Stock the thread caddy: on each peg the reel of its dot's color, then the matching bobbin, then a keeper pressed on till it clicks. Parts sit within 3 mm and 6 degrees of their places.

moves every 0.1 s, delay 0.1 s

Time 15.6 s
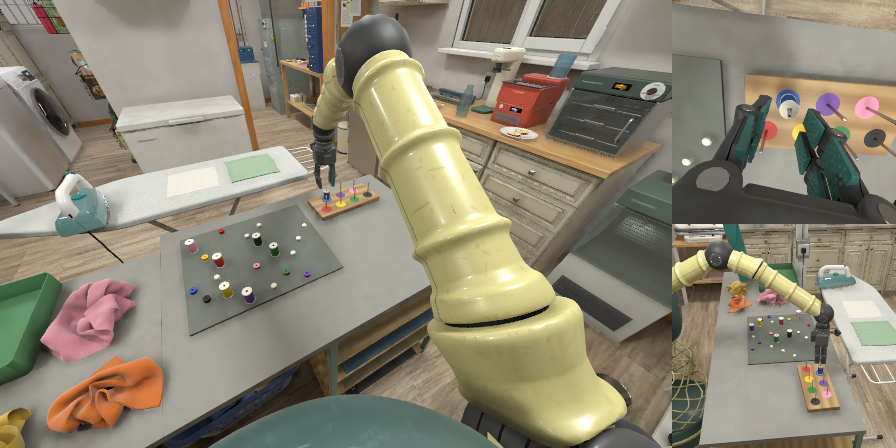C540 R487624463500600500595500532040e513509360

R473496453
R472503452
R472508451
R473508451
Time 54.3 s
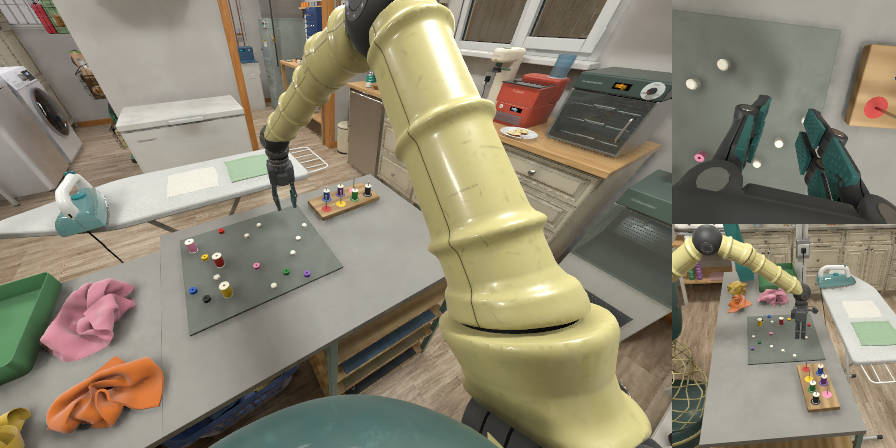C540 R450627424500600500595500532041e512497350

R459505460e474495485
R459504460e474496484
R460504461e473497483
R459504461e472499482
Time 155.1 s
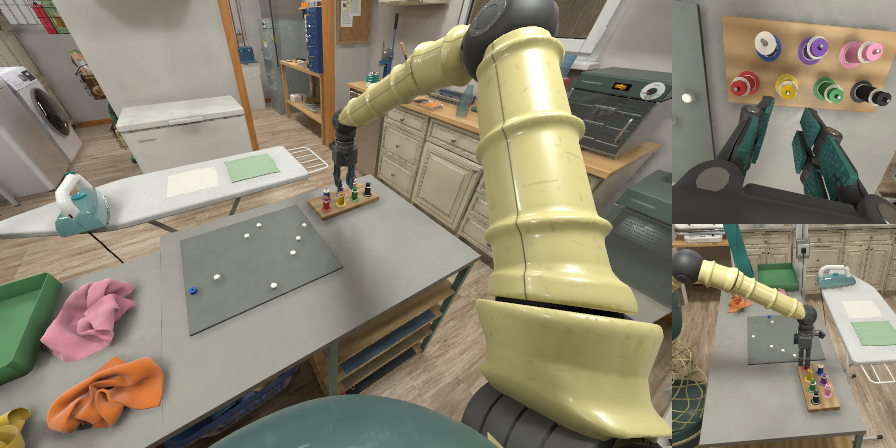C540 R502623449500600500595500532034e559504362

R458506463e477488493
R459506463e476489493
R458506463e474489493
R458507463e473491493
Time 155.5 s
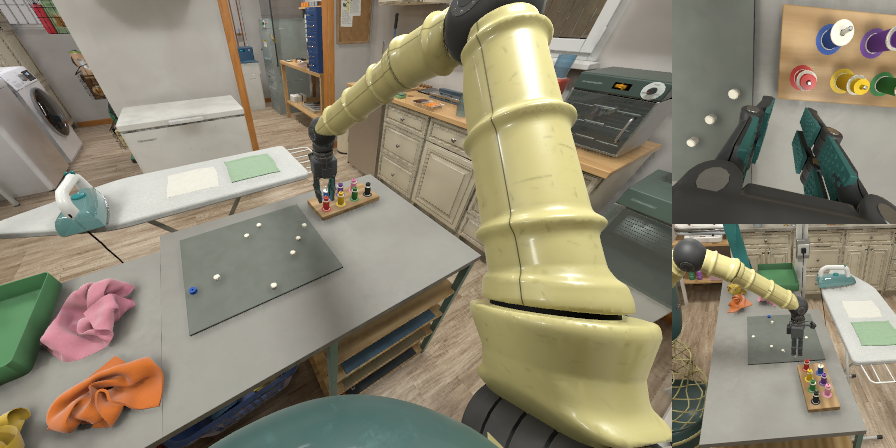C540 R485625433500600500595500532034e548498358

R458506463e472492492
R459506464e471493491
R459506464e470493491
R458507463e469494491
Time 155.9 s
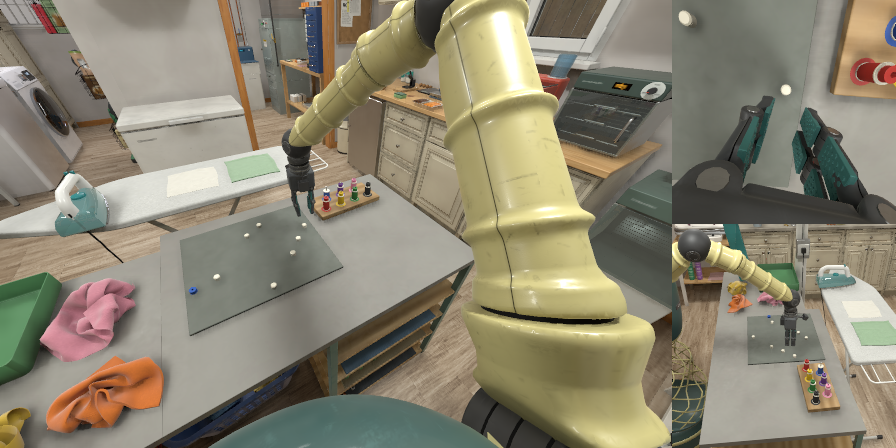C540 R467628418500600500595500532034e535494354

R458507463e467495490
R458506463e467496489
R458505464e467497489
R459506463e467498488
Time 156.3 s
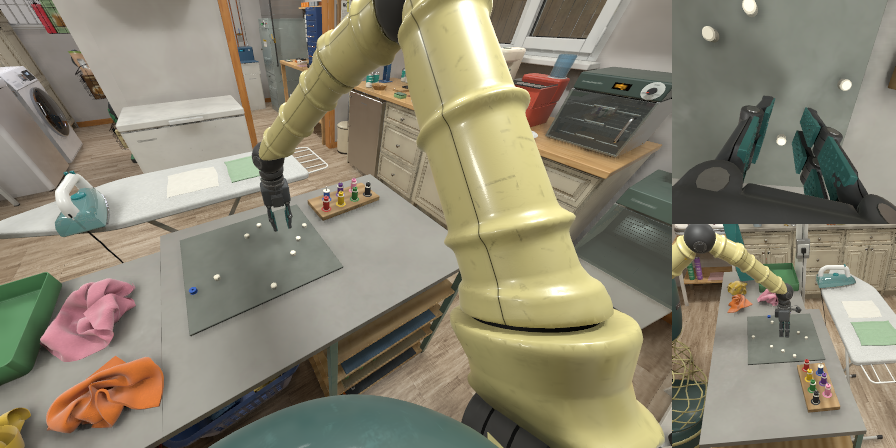C540 R449631402500600500595500532034e520493349

R459507463e467499487
R458507464e466501487
R459506464e466502486
R459507463e466502485
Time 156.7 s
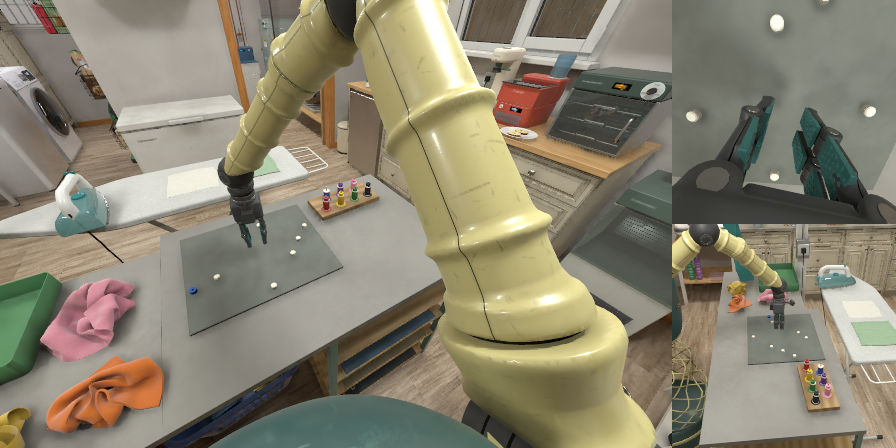C540 R431634386500600500595500532034e505493343

R459506463e467503485
R459506464e467504484
R459507464e467506483
R460507464e467507482
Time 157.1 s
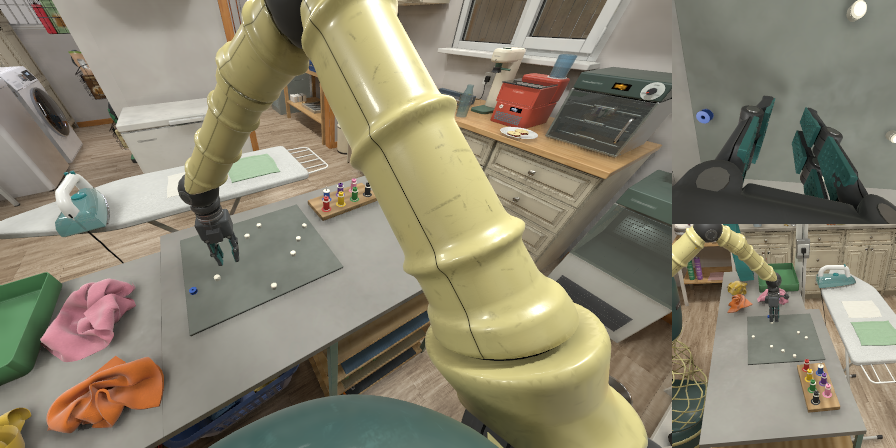C540 R414637370500600500595500532034e490494335

R461506465e469507483
R464505469e473507484
R475504477
R485503486
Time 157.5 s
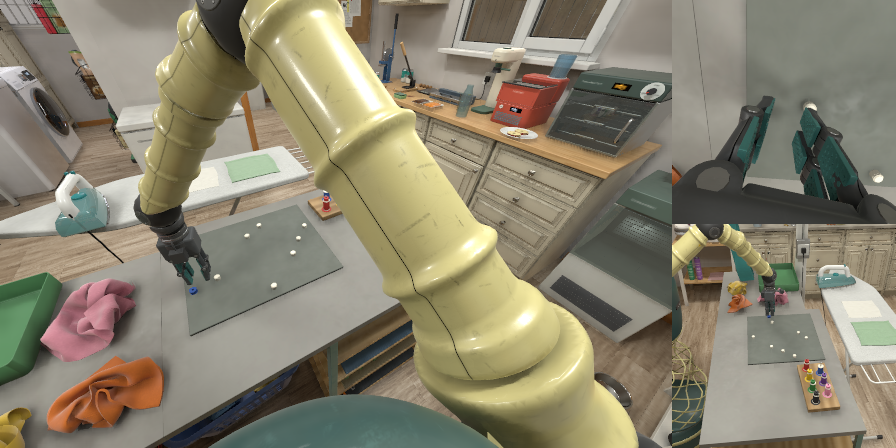C540 R398640356501600500595500532034e478497328

R492501493e497503501
R496501497e502503506
Re503502505
R500500500
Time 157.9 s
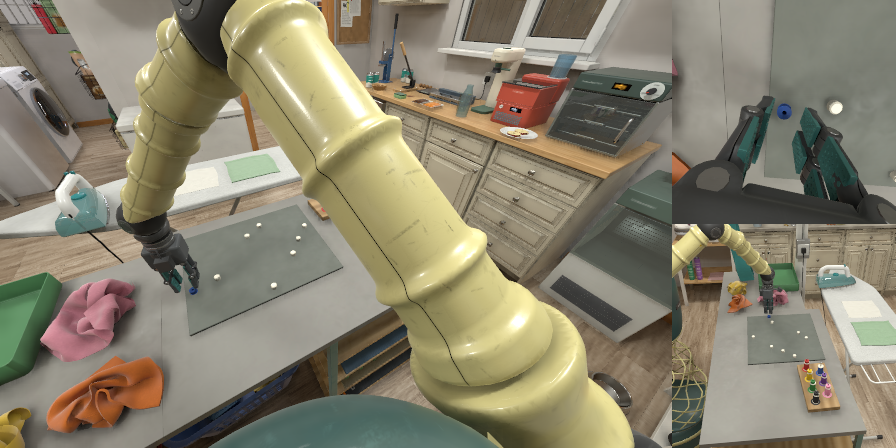C540 R395641353500600500595500532034e477499329

hold
hold
hold
hold
hold
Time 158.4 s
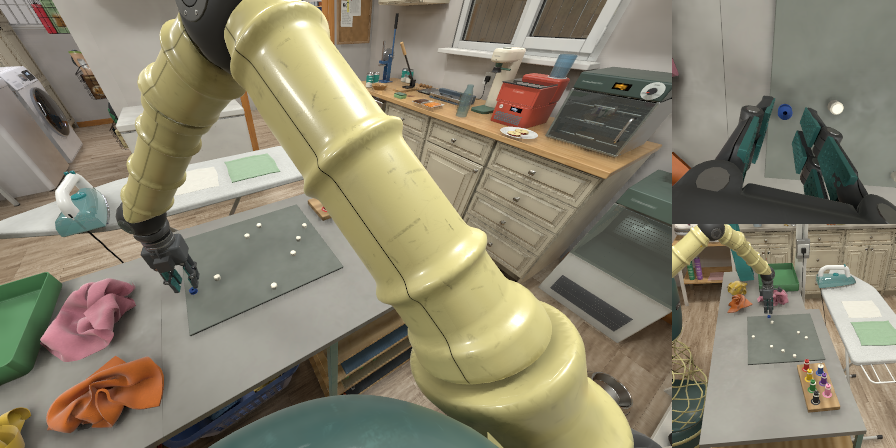C540 R395640353500600500595500532034e478498329

hold
R501500500
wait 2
R500500500
hold
R500506500
R501516500
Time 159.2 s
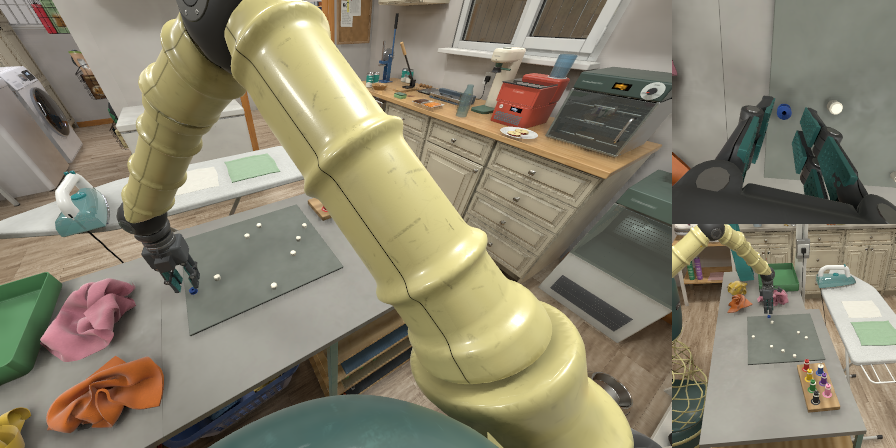C540 R395641353500600500595500532034e477499329

R501521500e494512506
R500518500e497511508
R500512500e499509509
R500507500e502507508
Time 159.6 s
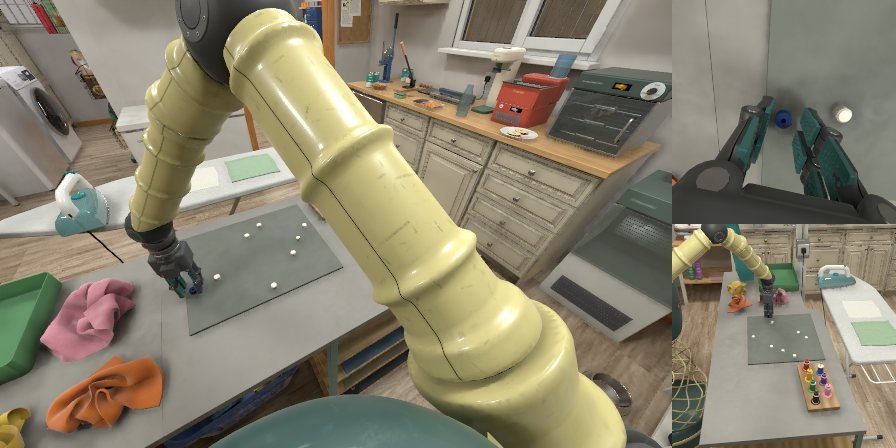C540 R395648353500600500595500532034e476504332

Re503504506
hold
R500500500
hold
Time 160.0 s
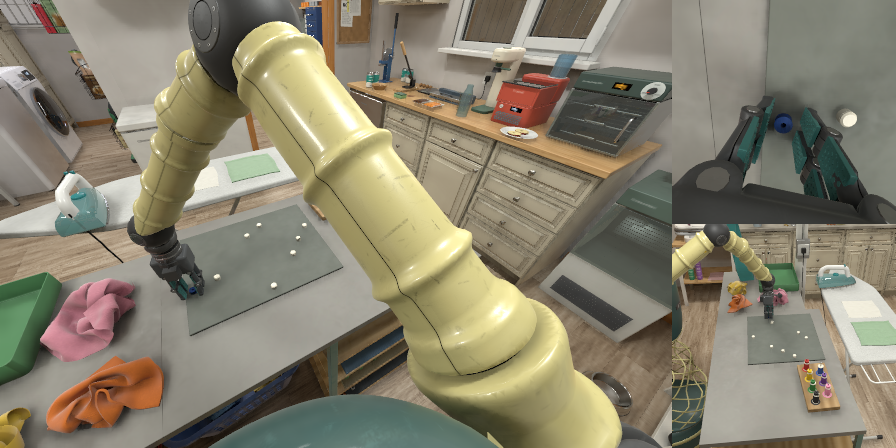C540 R395650353500600500595500532034e476505334

hold
hold
hold
R500499500500500500466
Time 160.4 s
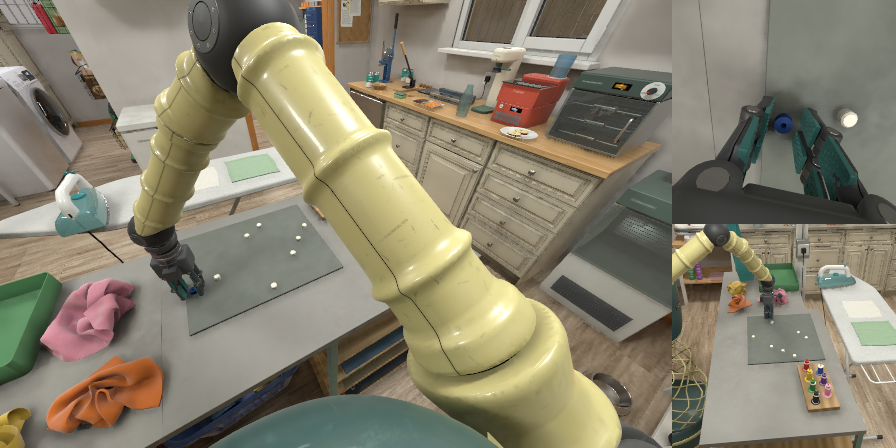C540 R395650353500600500595500532034e476505334

hold
hold
hold
hold
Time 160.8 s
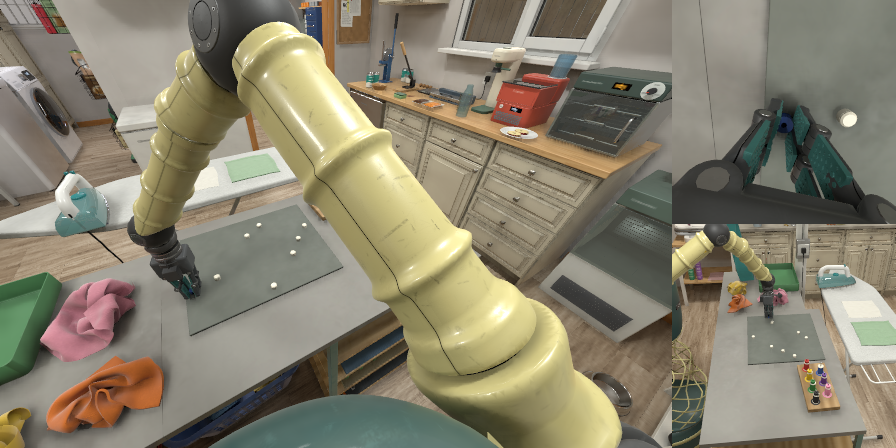C540 R395650353500600500595500532016e476505334

hold
R504490504
R510481511
R520479523
R530484535e532492518
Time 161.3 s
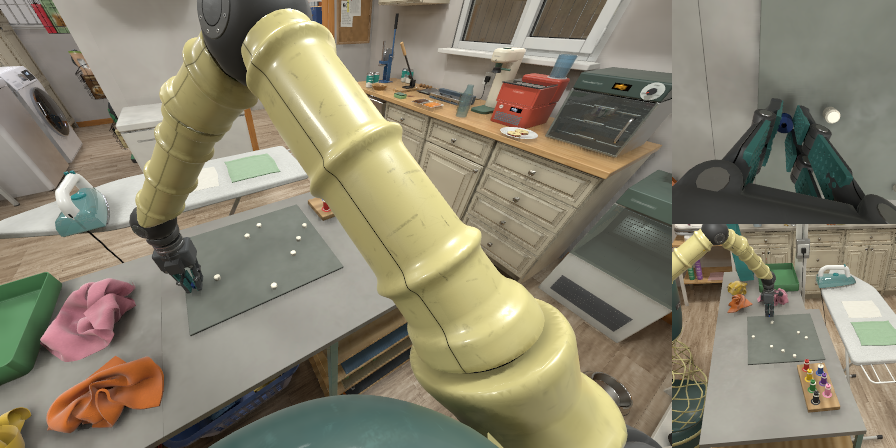C540 R399644359500600500595500532015e482501336

R534487542e536495522
R535490543e534497521
R535491542e533498519
R535491542e532499518
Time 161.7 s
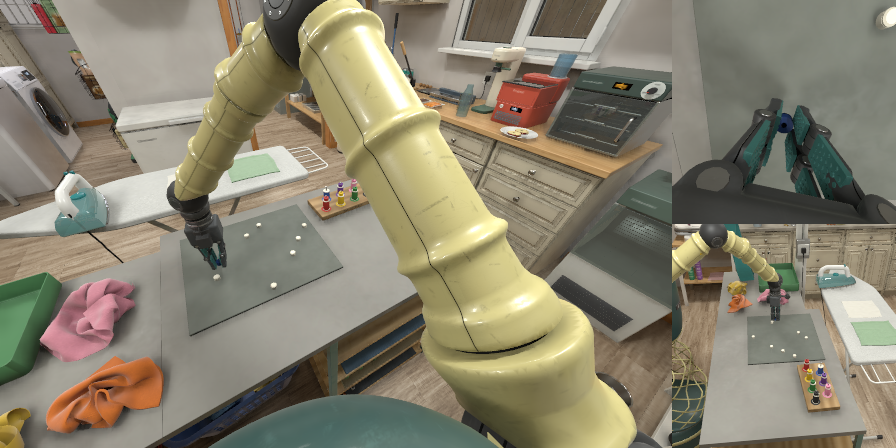C540 R414639377500600499595501532015e497499345

R535491542e533500517
R535491542e532501516
R535492542e531502515
R535491542e531503514
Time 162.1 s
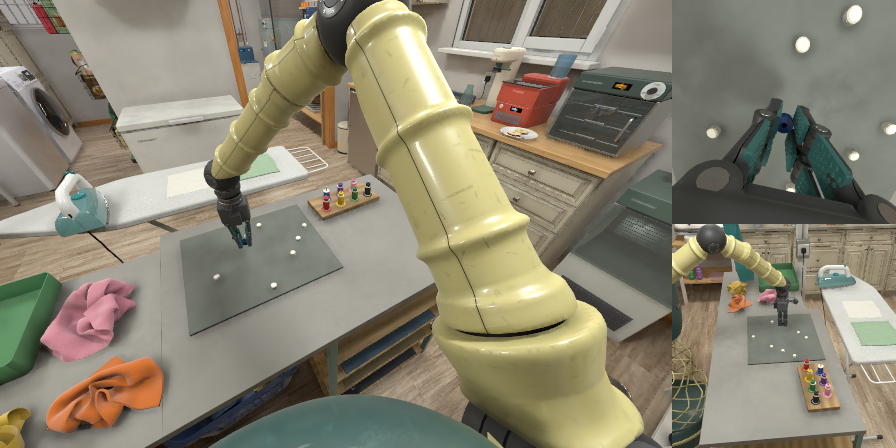C540 R429635395500600499595501532015e512500352

R536492542e530504513
R536491542e530505513
R535491542e529507513
R535491543e528508512
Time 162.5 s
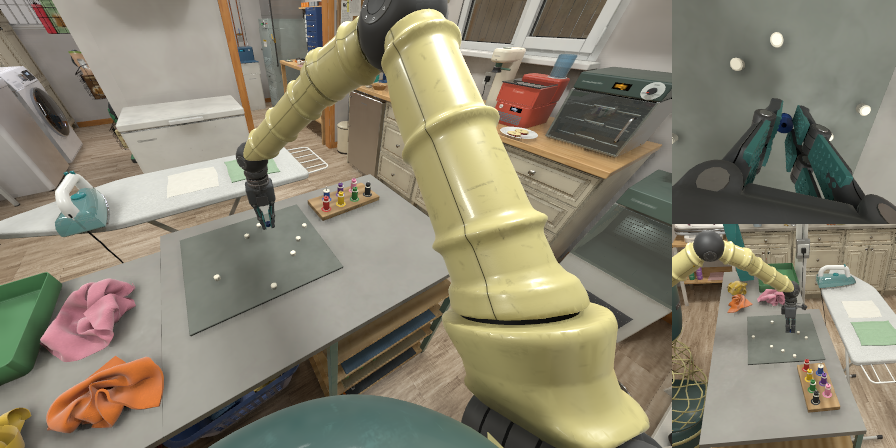C540 R445632414500600499595501532015e525503358

R535491542e526508511
R535491541e525509510
R535491542e523510510
R535492542e521512510
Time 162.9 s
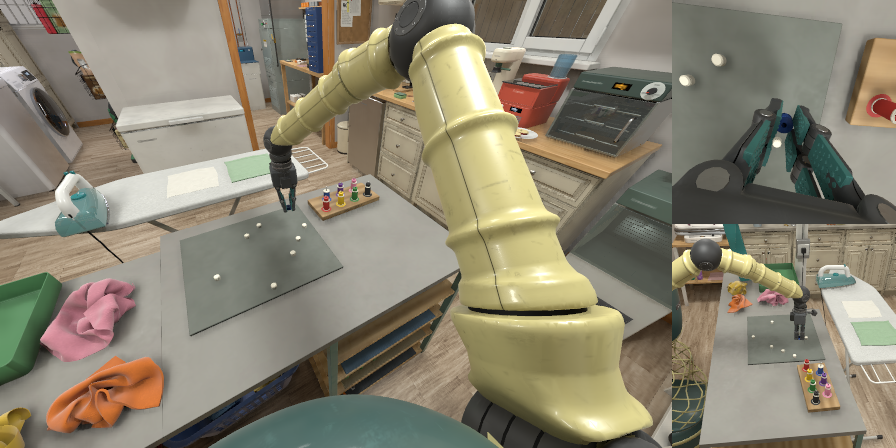C540 R460628432499600499595501532015e536507363

R535491542e520512510
R535491542e519514510
R535491542e517515510
R535492542e515516509
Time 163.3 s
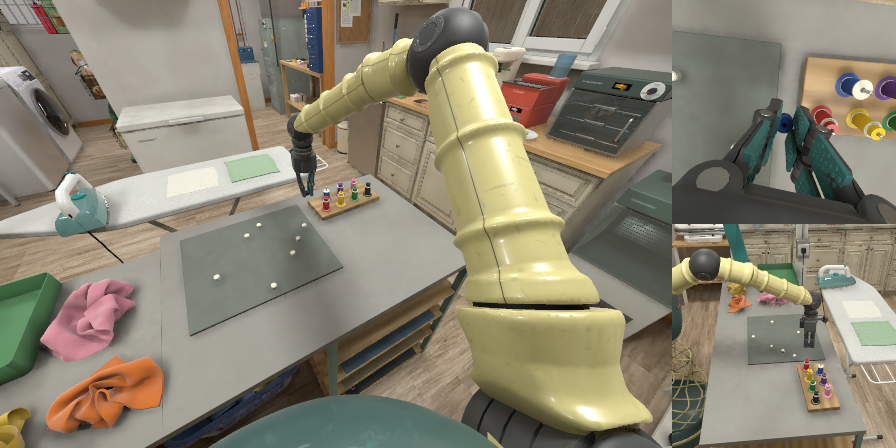C540 R475624451499600499595501532015e545513368

R533491540e512516509
R530492535e509515508
R521494526e505511506
R513497516e502508504
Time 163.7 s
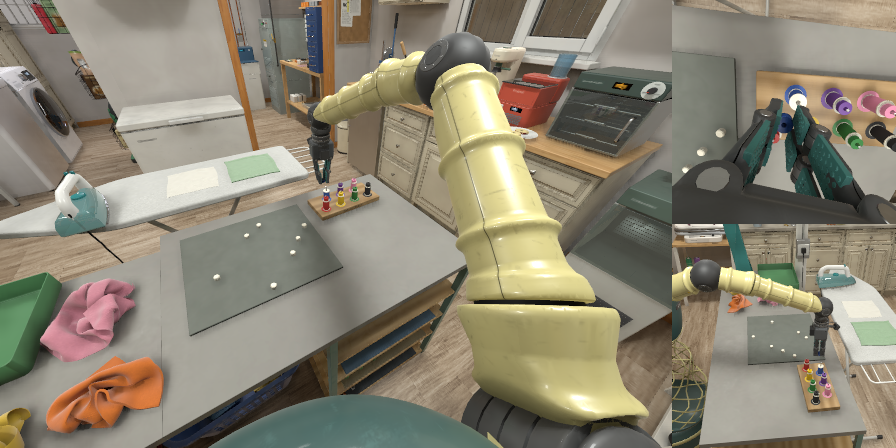C540 R488621466499600499595501532015e549520371

R506498508e501504502
R503498503
hold
hold
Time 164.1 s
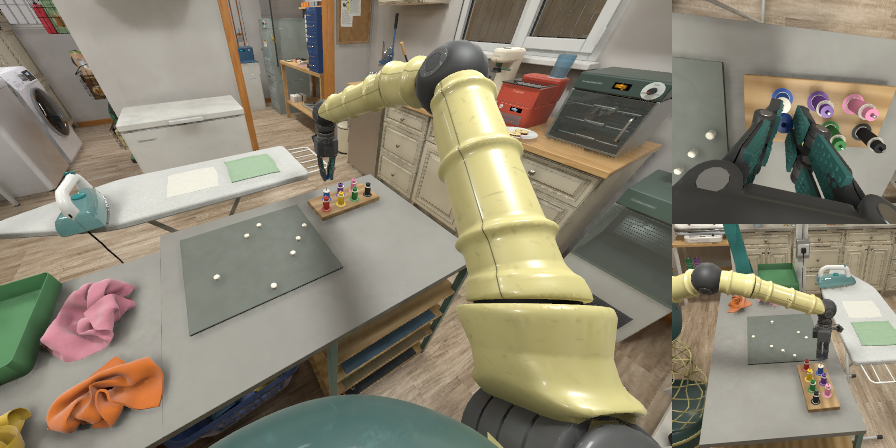C540 R490621468500600500595500532015e550521372

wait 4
R499499499
hold
hold
hold
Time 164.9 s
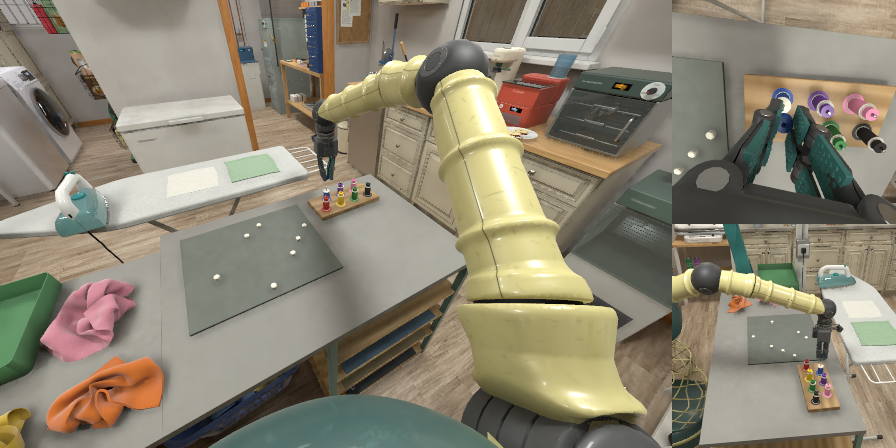C540 R490621468500600500595500532015e550521372

R498509499
R497517499
R498521499
R499518499
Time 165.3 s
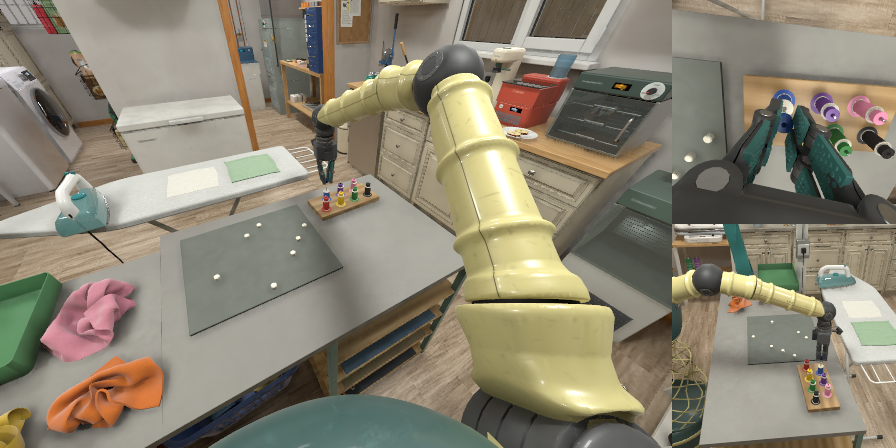C540 R489626468500600500595500532015e549523373

R500513499
R500509500
R499510500
R499512500
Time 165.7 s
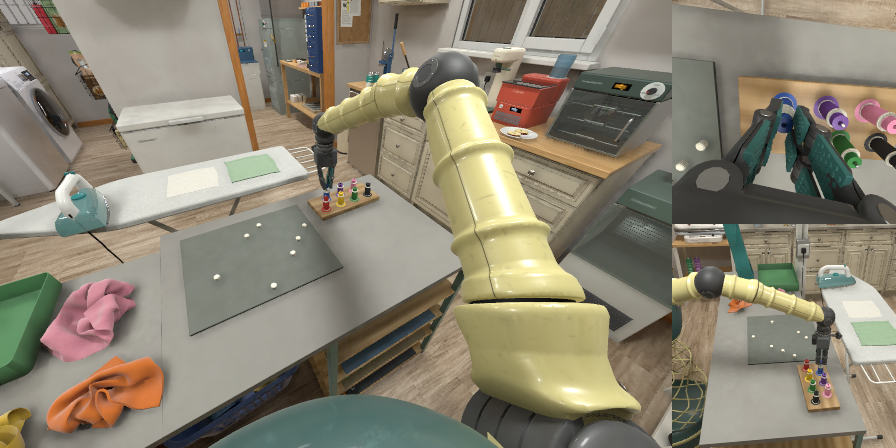C540 R489632468500600500595500532015e548525374

R500510500
R500505499
R500501499
hold
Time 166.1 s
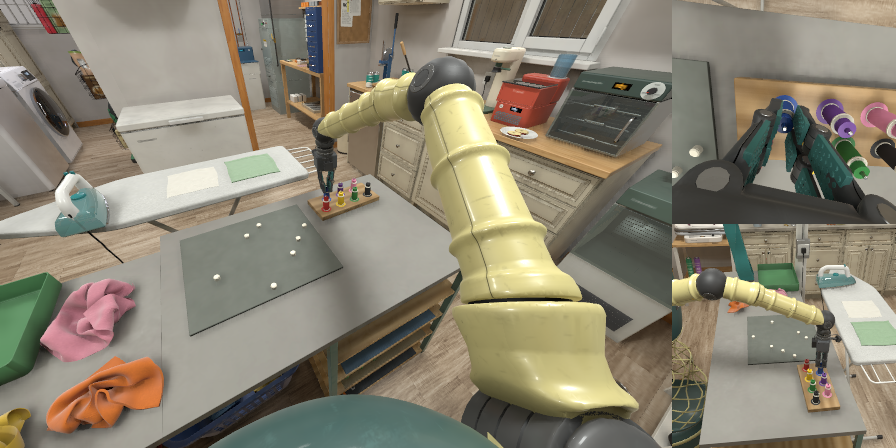C540 R489635468500600500595500532015e548527375

hold
R500500500500500500518
hold
hold
hold
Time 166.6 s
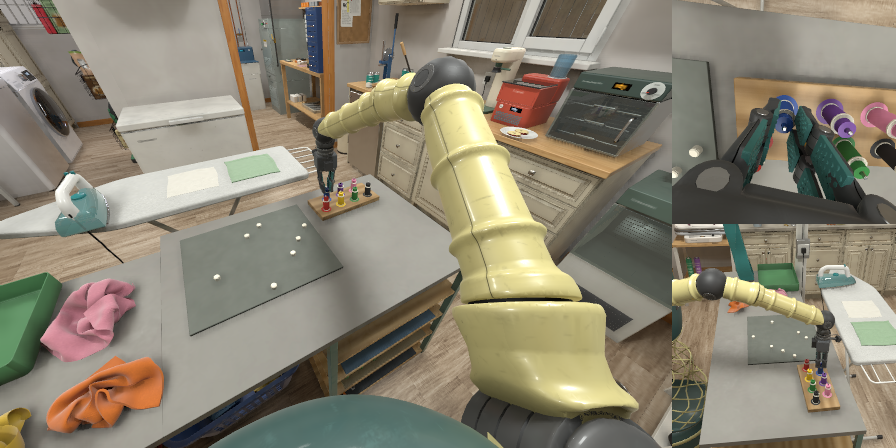C540 R489635468500600500595500532034e548527375

R499499499
hold
hold
hold
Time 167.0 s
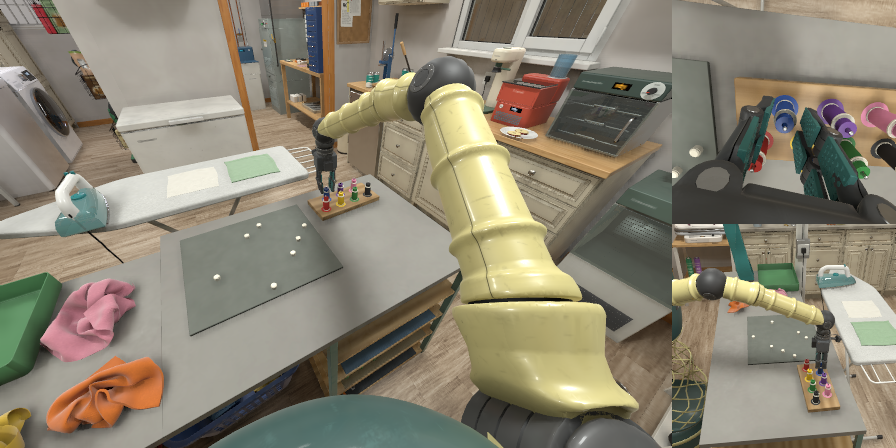C540 R489635467500600500595500532034e548527375

R500488500
R499476499e504489495
R496465491e505480491
R492465481e505474487
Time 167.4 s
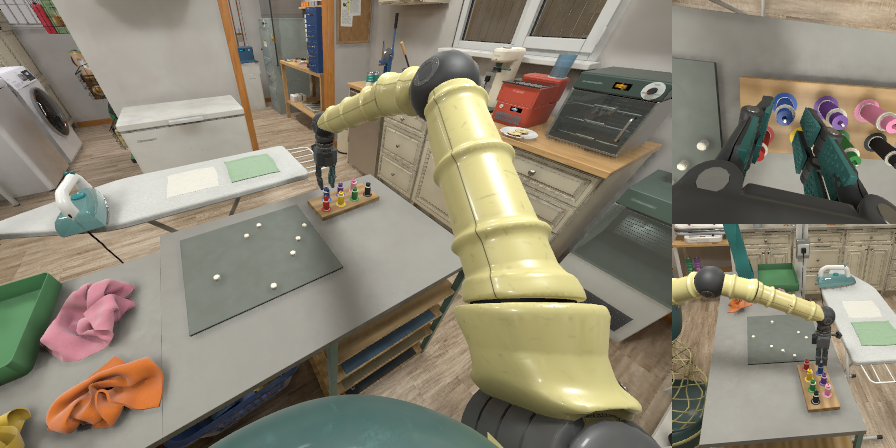C540 R488626466499600500595501532034e549522372

R484480470e502474486
R479502460e499479489
R478518458e496484491
R480524458e493488493
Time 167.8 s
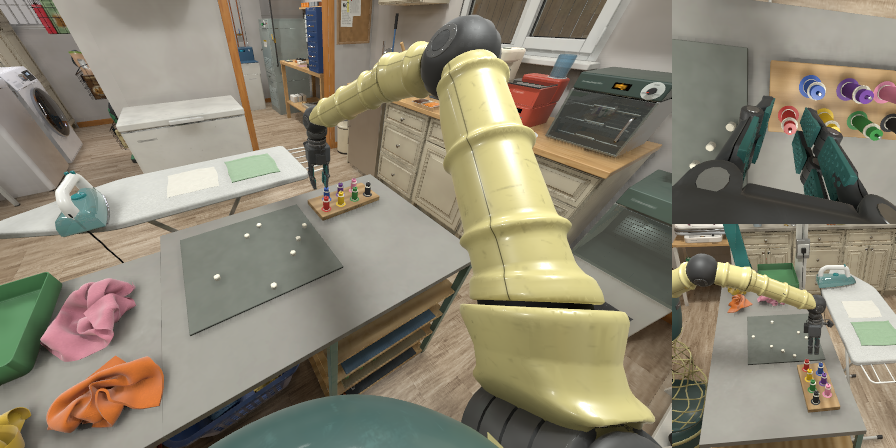C540 R481624451500600500595500532034e549512367

R480525459e491491495
R480525460e489493496
R481524463e487495496
R484521468e488496497
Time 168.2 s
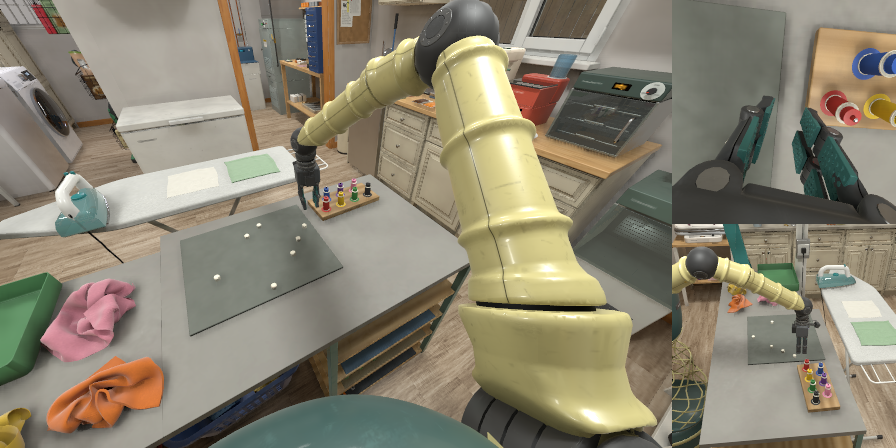C540 R473635434500600500595500532034e544508365

R488514477e491498498
R493508486500500500500e495499499
R497505492
R498502497
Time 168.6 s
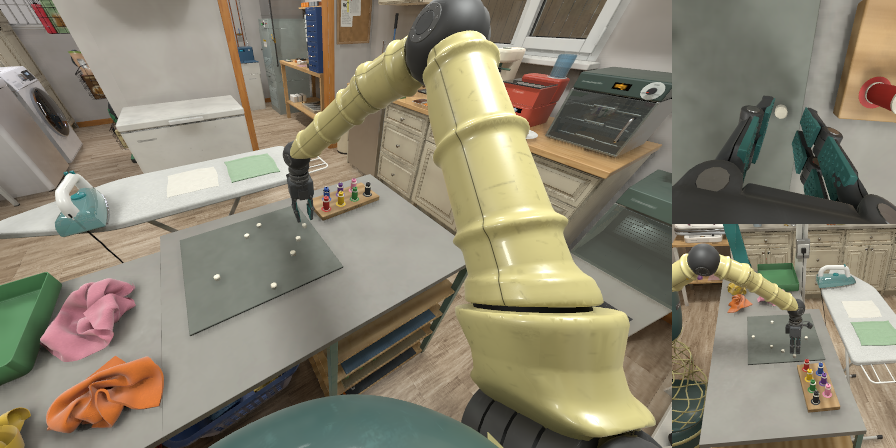C540 R469640427500600500595500532034e541507364

R499501498
hold
hold
hold
R499510500500500500497
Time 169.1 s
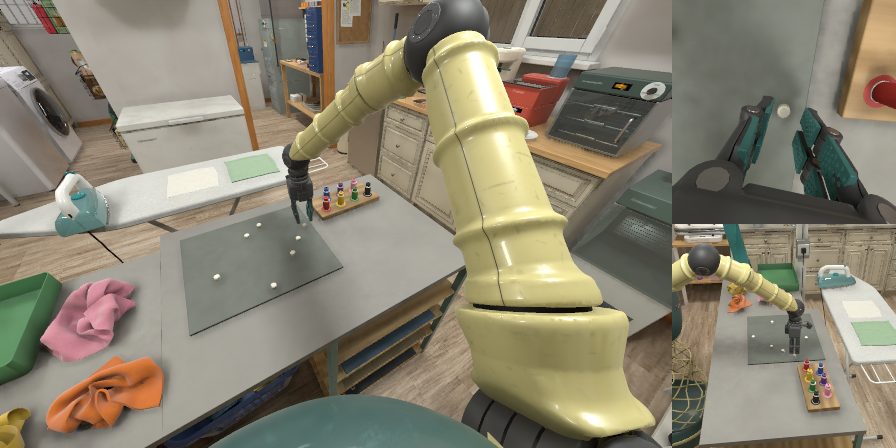C540 R469640426500600500595500532034e541507364

R499521500
R500523500
R500517500
R500509499
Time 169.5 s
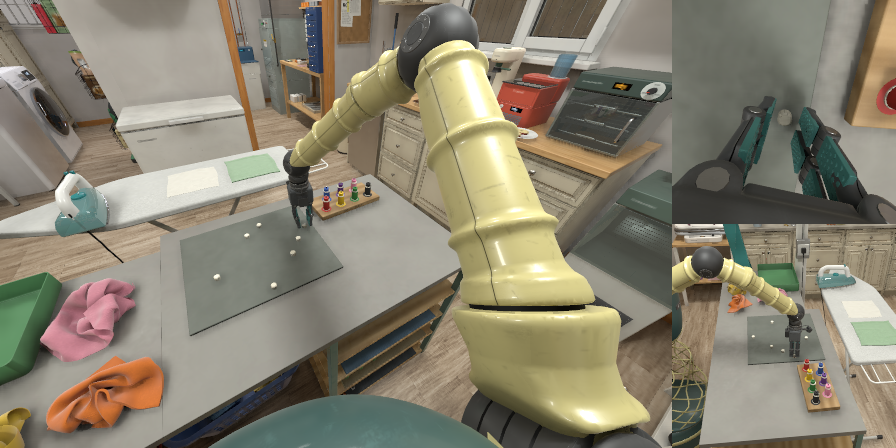C540 R469648426500600500595500532031e538512366

R500504499
R500502500
hold
hold
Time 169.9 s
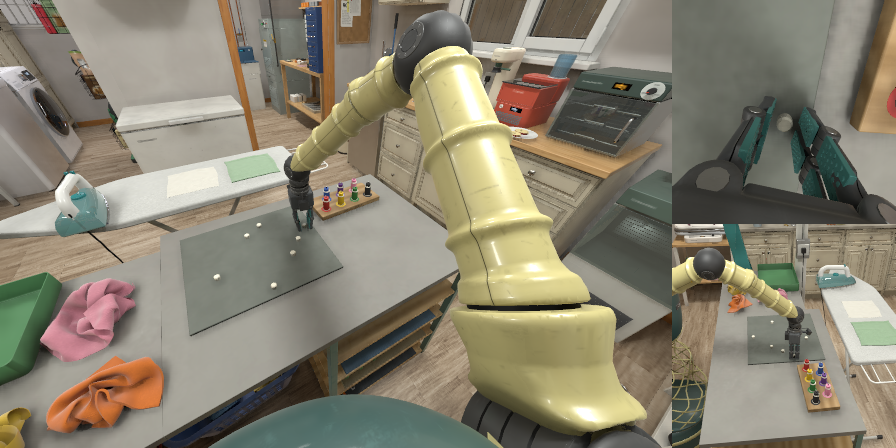C540 R469650426500600500595500532031e538512367

hold
R500499500500500500469
hold
hold
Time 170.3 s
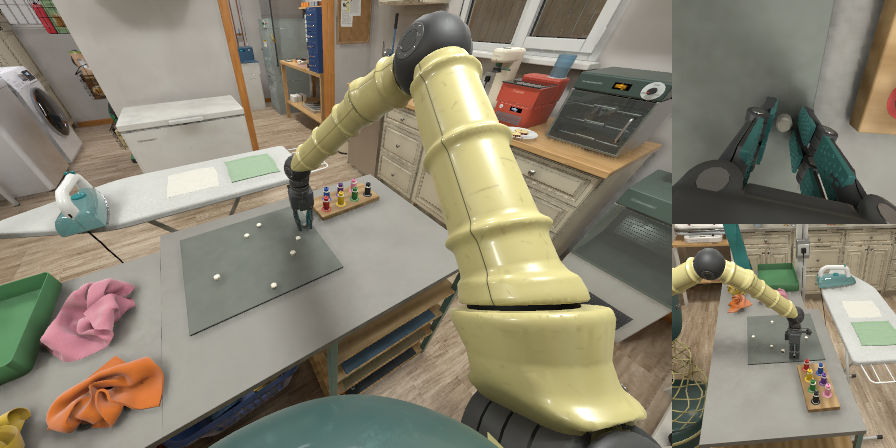C540 R469650426500600500595500532014e538512367

R499500499
hold
hold
R500500500
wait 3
